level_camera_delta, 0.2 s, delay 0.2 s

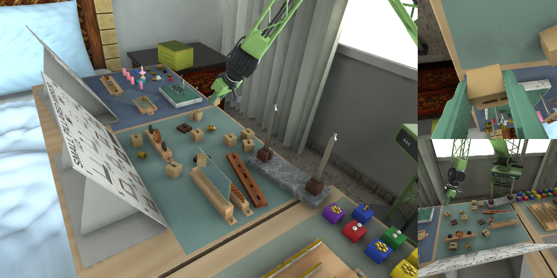R 46 535 995, -36 86 37, -72 0 -70, 35. Base. Camera 585, 3 59 81, 100 -4 0

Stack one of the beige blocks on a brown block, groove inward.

R510468479495491493466 B500500500
